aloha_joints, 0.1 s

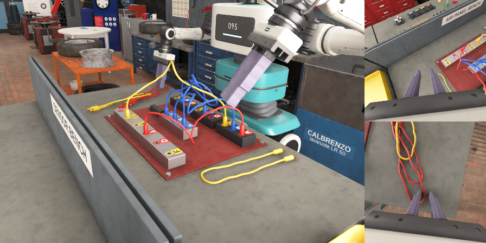R joints 110 137 -113 138 73 -84 0, 204 -461 896, 20 1 -98, 6 -100 0, 26. L joints 110 85 -85 109 99 -78 2, 482 384 1133, 51 -23 -83, -41 -91 0, 30. Torso joints 386. Base. Camera 890 836 1342, -49 -77 -41, -85 53 1
[1.923, 1.483, -1.488, 1.905, 1.731, -1.368, 0.030, 0.23, 1.928, 2.386, -1.979, 2.417, 1.283, -1.461, 0.008, 0.20, 0.386, 0.000, 0.000, 0.000]

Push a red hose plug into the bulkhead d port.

[1.923, 1.483, -1.488, 1.905, 1.731, -1.368, 0.030, 0.23, 1.927, 2.387, -1.978, 2.417, 1.283, -1.461, 0.006, 0.02, 0.386, 0.000, 0.000, 0.000]
